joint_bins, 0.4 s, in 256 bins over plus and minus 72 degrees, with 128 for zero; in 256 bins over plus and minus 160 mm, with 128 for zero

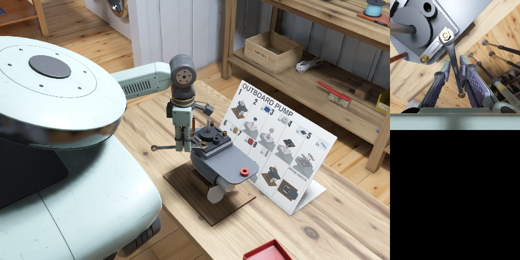R joints -99 106 65 121 60 102 14, 520 189 255, -2 -3 -100, -69 -72 4, 20. Torso joints 618. Base. Camera 15 -513 1008, 48 61 -63, 79 -61 0

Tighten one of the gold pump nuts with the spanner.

127 131 128 130 125 126 116 0 128 128 128 128
